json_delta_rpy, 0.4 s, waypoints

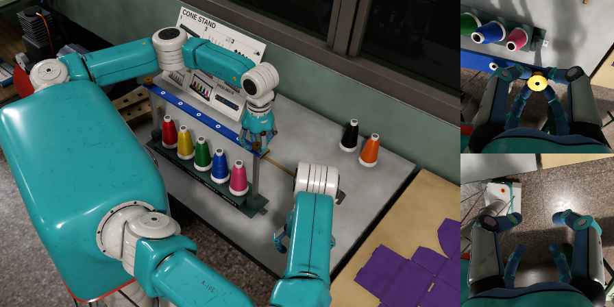R 313 -390 323, -1 0 -100, -62 -79 1, 59, tips 0 -36 123, 36 0 122, 0 36 123, -36 0 123. L 443 -51 272, 0 0 -100, 97 -25 0, 27, tips 0 20 122, 20 0 122, 0 -20 123, -20 0 122. Base. Camera -66 -719 1116, 37 58 -72, 84 -54 -1

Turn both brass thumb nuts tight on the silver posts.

{"right": {"position": {"x": -0.1, "y": 0.1, "z": 0.1}, "rotation": {"roll": -0.3, "pitch": -0.2, "yaw": -0.5}, "thumb": {"thumb_x": 0.0, "thumb_y": -0.7, "thumb_z": -0.1}, "index": {"index_x": 0.1, "index_y": 0.0, "index_z": -0.1}, "middle": {"middle_x": 0.0, "middle_y": -0.8, "middle_z": -0.1}, "ring": {"ring_x": 0.5, "ring_y": 0.0, "ring_z": -0.2}}, "left": {"position": {"x": -4.2, "y": 15.1, "z": 35.9}, "rotation": {"roll": -0.1, "pitch": -0.1, "yaw": 0.8}, "grip": 0.32, "thumb": {"thumb_x": 0.0, "thumb_y": 5.9, "thumb_z": 0.4}, "index": {"index_x": 6.7, "index_y": 0.0, "index_z": 0.4}, "middle": {"middle_x": 0.0, "middle_y": -7.2, "middle_z": -0.1}, "ring": {"ring_x": -6.7, "ring_y": 0.0, "ring_z": 0.4}}, "base": {"forward": 0.1, "left": -0.1, "turn_left": 0.0}}
